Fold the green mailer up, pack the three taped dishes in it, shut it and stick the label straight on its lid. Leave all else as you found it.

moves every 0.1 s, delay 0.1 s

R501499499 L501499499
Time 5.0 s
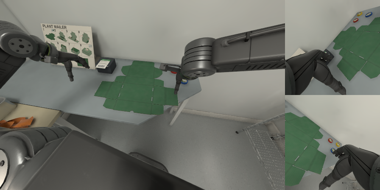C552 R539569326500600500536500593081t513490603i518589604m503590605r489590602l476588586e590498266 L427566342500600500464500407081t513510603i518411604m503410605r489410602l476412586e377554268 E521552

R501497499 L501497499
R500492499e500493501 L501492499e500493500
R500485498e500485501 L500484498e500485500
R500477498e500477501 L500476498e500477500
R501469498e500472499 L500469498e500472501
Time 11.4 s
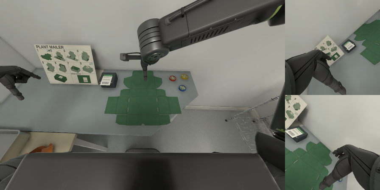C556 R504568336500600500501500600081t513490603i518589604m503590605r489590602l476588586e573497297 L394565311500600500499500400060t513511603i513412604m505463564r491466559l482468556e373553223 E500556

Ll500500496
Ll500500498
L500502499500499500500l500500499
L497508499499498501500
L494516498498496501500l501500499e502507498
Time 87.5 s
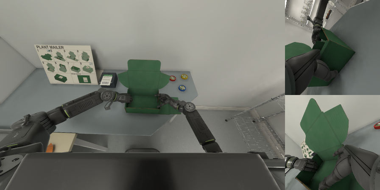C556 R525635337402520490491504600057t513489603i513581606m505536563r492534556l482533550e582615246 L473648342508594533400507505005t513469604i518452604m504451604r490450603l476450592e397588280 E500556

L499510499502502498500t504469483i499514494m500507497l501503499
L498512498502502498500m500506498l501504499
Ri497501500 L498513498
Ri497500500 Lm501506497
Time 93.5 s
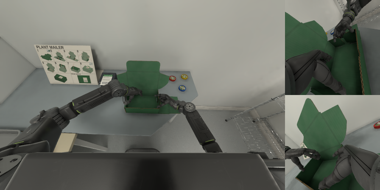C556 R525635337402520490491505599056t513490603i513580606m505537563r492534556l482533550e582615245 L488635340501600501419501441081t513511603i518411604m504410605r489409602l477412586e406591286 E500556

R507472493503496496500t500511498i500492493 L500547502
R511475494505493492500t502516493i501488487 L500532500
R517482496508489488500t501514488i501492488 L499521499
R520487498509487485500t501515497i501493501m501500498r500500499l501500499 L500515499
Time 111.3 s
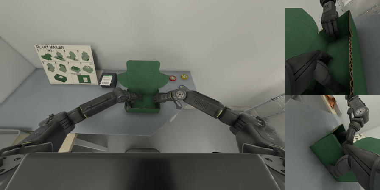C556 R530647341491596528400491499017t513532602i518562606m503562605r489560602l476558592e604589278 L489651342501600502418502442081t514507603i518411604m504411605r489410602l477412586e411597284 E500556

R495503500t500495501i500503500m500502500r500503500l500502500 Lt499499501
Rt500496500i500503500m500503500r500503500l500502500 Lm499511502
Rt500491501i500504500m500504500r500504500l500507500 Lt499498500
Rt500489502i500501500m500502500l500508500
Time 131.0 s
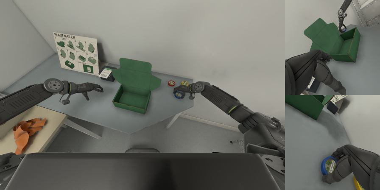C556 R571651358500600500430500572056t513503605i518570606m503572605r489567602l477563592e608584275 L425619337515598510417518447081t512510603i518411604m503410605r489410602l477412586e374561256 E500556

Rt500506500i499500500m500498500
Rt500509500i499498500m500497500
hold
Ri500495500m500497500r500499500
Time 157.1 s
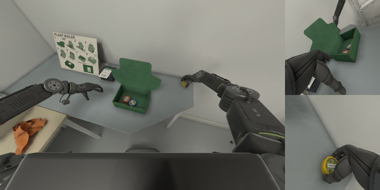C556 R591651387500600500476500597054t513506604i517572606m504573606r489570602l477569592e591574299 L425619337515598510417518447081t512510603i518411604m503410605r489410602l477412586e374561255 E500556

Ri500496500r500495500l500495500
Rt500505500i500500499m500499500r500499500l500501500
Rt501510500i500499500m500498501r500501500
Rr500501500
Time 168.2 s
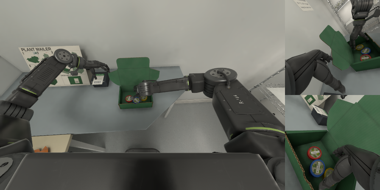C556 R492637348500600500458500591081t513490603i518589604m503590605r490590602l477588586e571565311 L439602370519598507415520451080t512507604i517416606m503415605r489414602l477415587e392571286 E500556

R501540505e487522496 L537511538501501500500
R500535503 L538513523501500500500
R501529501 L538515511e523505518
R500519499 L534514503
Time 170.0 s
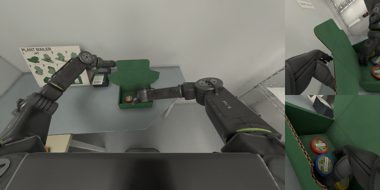C556 R491651350499600502458498591081t513489603i518589604m503589605r490590602l477588586e567573310 L457608373528596505419526448080t512508604i518417606m503413605r489413602l477414587e399576292 E500556

L501501474490494488500i500498499
Rt500501500 L503502480488491489500t502500500
Rt500502500 L505503485485488490500t503497500i500500499m500503500r500503500l500502501
L506503491484485491500t504498501i500501500m500501500
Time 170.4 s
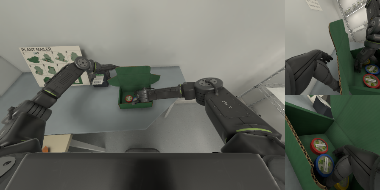C556 R491651350499600502458498591081t512490603i518589604m503589605r490590602l477588586e567573310 L457609367538593498426529440079t509506604i518415605m503414605r489414602l477416588e396578287 E500556

Rt500503500 L507502495483484492500t504489502i500506501m500504500r500503500
Rt500500501m501501501 L508502497483483493500t505481502i500510502m500506500
Rt500498501 L508502499483483494500t505483502m500505501r500505500l500502501
L508502500483483494500t505482500i500508500m500505500r500505500l500503501
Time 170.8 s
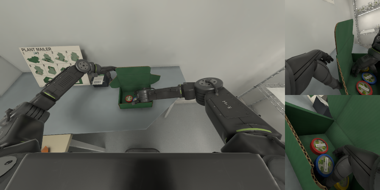C556 R491651350499600502458498591081t512492604i518589604m503589605r490590602l477588586e567573310 L459609365547588489440522423061t508495606i518423607m503420605r489418602l477418589e395579285 E500556

Rt500498499m501502500 L509501501484482493500t505484499i500507500m500504500r500504500l500503501e499496502
Rt500498499 L510501502484482493500i500506500m500504500r500502500
Rt501498499 L510501502485481494500t505492498i500504499m500504499r500505500l500504502
Rt501498499 L510500502486481494500t505508499i500500499m500506500r500508500l500505501
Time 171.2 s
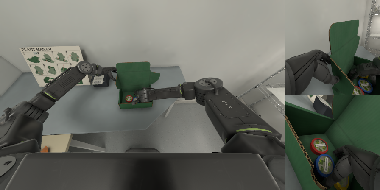C556 R492651350499600502458498591081t512490603i518589604m503589605r490590602l477588586e567573310 L461610365555582483457511410042t508483605i517431607m503424605r489423602l477422590e394578285 E500556

Rm501502501 L510500503487480494500t506512499i500498499
L510500502488479494500t507512499
L509500502489478494500t508507500r500501500l500501500
Rt500500501 L509500502490478494500t507503500
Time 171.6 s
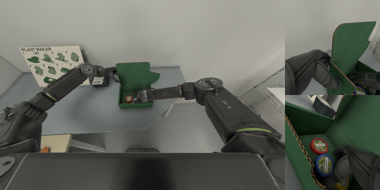C556 R492651350499600502458498591081t513489602i518589604m503589605r490590602l477588586e567573310 L464610365564576485477499403052t510494603i517430606m503430605r489430602l477427591e393577285 E500556

R501504499m501502501 L508500503492479494500t504500501i500503500m500503500r500502500l500504500
L507500503495485496500t501494501i500502500m500501500r500505500l500506500
Rt499501500 L505500504498491498500t500489501i500503500m500502500
L503500504500496499500
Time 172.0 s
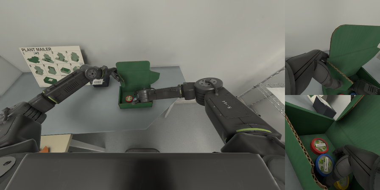C556 R491651350499600502458498591081t513489603i518589604m503590605r490590602l477588586e567573310 L466610367570571493498491400048t512492604i517432606m504431605r489434602l477433591e393577284 E500556

L502501504t501491500i500503500m500502500r500503500l500503500
Rm501502500 L501501504502500500500t501493499i500504499m500503499r500504500l500504500
L501501504t501493499i500504499m500504499r500505500l500504500
L501501504502500500500t501494499i500504499m500504499r500504500l500504500
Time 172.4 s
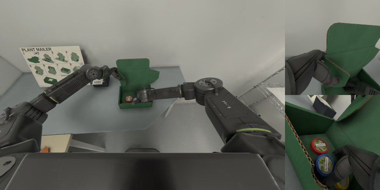C556 R491651350499600502458498591081t513489603i518589604m503590605r490590602l477588586e567573310 L467610368571570494499493400036t513484604i517437605m504435605r489438602l477437591e393578285 E500556

L501501504502500500500t500495499i500503500m500504500r500503500l500503500
L501501504502500500500t500495499i500503500r500503500l500503500
Rm501502501 L501501504502500500500t500495500m500502500
Rt500501500 L501500503502500500500i500503500m500502500r500502500l500502500
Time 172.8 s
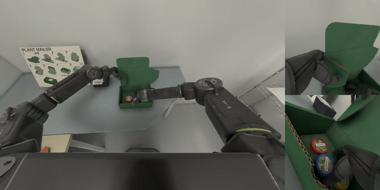C556 R491651350499600502458498591081t513489603i518589604m503590605r490590602l477588586e567573310 L467610369571570495499495400030t513482604i517439605m504439605r490442602l477440591e394578285 E500556

L501500503502500500500t500494500i500503500m500502500r500502500l500502500
Rt500502500 L501500504502500500500t500493499i500504500m500503500r500502500l500503500
L501501504502500500500t500491498i500505499m500503500r500503500
Rt500502500 L501501504502500500500t500490498i500506499m500503500l500503500
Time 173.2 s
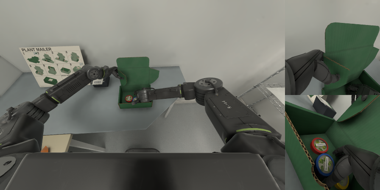C556 R491651350499600502458498591081t513491603i518589604m503591605r490590602l477588586e567573310 L467610370571570497499497400025t513479604i517442605m504442605r490444602l477443591e394578285 E500556

Rt500502500 Lt500492499m500503500r500503500
Rt500502500 L500500502
L500500501501500501500t500494499i500504500m500502500r500502500l500502500
Lt500493499i500505500m500502500r500502500l500503500
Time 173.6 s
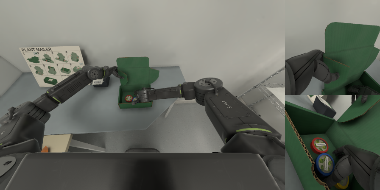C556 R491651350499600502458498591081t513493603i518589604m503591605r490590602l477588586e567573310 L467610371571571498499498400019t514476604i517445605m504445605r490447602l477445591e395579285 E500556

Rm501500501 Lt500493498m500502500r500502500
Lt499492498i500505499m500503500r500503500l500503500
Li500505499
Li500505499m500502500r500503500
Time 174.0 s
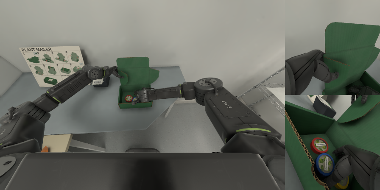C556 R491651350499600502458498591081t513493603i518589604m503591605r490590602l477588586e567573310 L467610371570571498499499400014t513473604i518447605m504447605r489450603l477449591e395579285 E500556

Rm502500500 L500500500t500496499i500503499r500501500
L496498499t500499500i500500499m500499500r500499500
Rm501499500 L492497499t500501500i500498500m500498500r500498500l500499500
Rt500501501m501499501 L489496498t500502500i500497500m500497500r500497500l500497500
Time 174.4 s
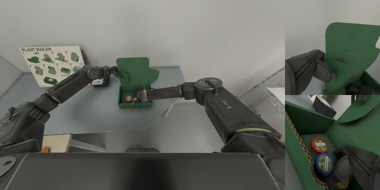C556 R491651350499600502458498591081t513493603i518589604m504591605r490590602l477588586e567573310 L466610371570571498499499400014t513474604i518447605m504448605r489450603l477449591e394579285 E500556

L488495498t500502500i500497501m500497500r500497500l500496500
L487495497t500501499i500498500m500497500r500497500l500496500
Rm501499501 L485494496i500498500
L482492495t501507500i500493500m500491500r500489499l500489500
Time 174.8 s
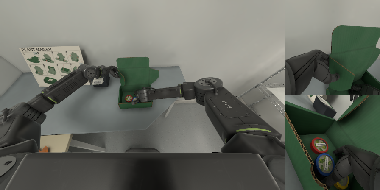C556 R491651350499600502458498591081t513493604i518589604m503590605r490590602l477588586e567573310 L461608370570571498499499400023t512479604i518443605m504444605r489446603l477444591e392577283 E500556

L478489493t501515500i500486500m500486500r500484499l499484500
L474486492t501523500i500483500m500484501r500480499l499481499e484486487
Rm501498502 L474486491t500521500i500482500m500482500r500485501l500483497
L481489493t500517500i500483500m500482500r500484500l500485495
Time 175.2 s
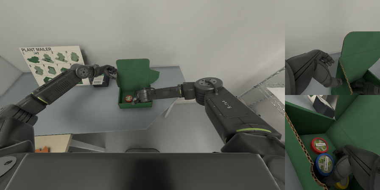C556 R491651350499600502458498591081t513493604i518589604m503590605r490590602l477588586e567573310 L455605368570571498499499400056t513496604i518427605m504429605r489428602l476426591e389575280 E500556

L489494496t500511499m500485500r500487500l500489495
Lt500506499i500493499m500491500
Li500497499r500494500
hold
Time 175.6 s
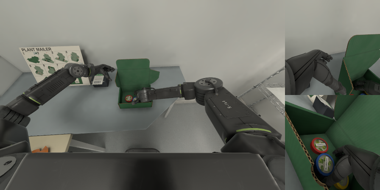C556 R491651350499600502458498591081t513493604i518589604m503590606r490590602l477588586e567573310 L451603367570571498499499400081t513511603i518411604m503411605r489412602l476413586e386572278 E500556

Rt501501500 Lr500498500l500499500
Rm501498501
hold
L501500500
L501500501
hold
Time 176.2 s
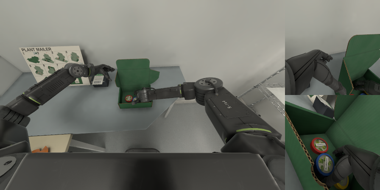C556 R491651350499600502458498591081t513493603i518589604m503590605r490590602l477588586e567573310 L451603367570571498499499400081t513511603i518413605m503411605r489410603l476412586e386572278 E500556

hold
hold
hold
R500485497m501497500 L498501488503506503500
R500465495 L495503476505512507500
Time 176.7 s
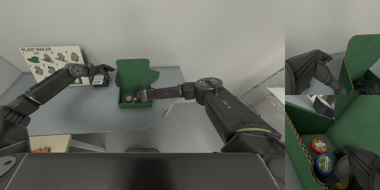C556 R491651350499600502458498591081t513493603i518589604m503590605r490590602l477588586e567573310 L451603367570571498498499400081t513511603i518413605m503411605r489410603l476412586e385572277 E500556

R499447495t500498500m501499500e511467509 L493504466508517511500
R500440491500499500500t499496500m500502500e514463508 L493504460508520512500
R504445486501495501500m499502500 L493503459509521513500
R508454480503491502500 L493504460509521513500
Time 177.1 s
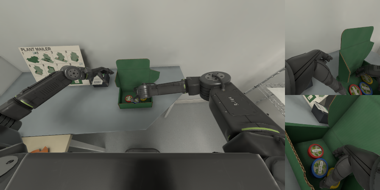C556 R491638348499600501458499591081t513491603i518589604m504588606r490590602l477588586e570565311 L449605358563577493483505401081t513511603i518413605m504411605r489410603l476412586e382570272 E500556

R514466474505486503500 L492505461509521513500
R518474469506482505500 L492506460508521513500
R521480466507480505500 L493506460508520513500
R524482466506479506500e544489481 L495505460508520513500
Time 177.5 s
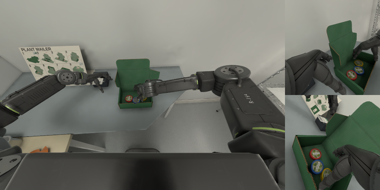C556 R495625340495600506444492583081t513490603i518589604m503589605r490590602l477588586e584558309 L445607344547587488458510410081t513511603i518413605m504411605r489410603l476412586e377565263 E500556

R530483471504481505500e546485478 L500506463508518513500
R537484477502483505500e547477475 L508507467508515513500
R548485487498486503500e548470471 L520510473509511512500
R556486494495489502500e545462469 L531512479509507512500
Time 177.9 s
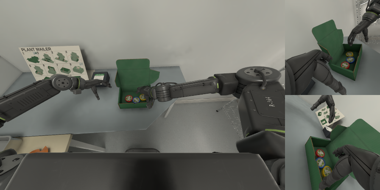C556 R502620333489599510431485571081t513490603i518589604m503589605r490590602l477588586e594554304 L444609334534594489442511419081t513511603i518413605m504411605r489410603l476412586e375561260 E500556

R563486500492491501500 L545514485509503511500
R565486504491493501500e533450468 L555514491510499511500
R563486506491494501500e524452471 L560514495510496510500
R560486508492496501500e520463472 L560513499510495509500
